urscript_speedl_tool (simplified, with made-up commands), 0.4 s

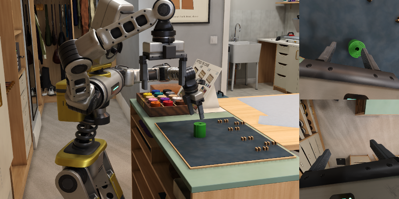R 39 211 1028, 0 100 0, 90 0 43, 110. L 220 492 1650, 24 96 14, 48 1 -87, 70. Base. Camera 602, 0 24 97, 100 1 0

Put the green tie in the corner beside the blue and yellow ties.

right: speedl(in_tool([0.000, 0.000, 0.000, 0.00, 0.00, 0.00]), a=5)
right: rq_move(0)
left: speedl(in_tool([-0.003, 0.067, 0.002, -0.04, 0.06, 0.09]), a=5)
left: rq_move(93)
set_base([0.000, 0.000, 0.000])
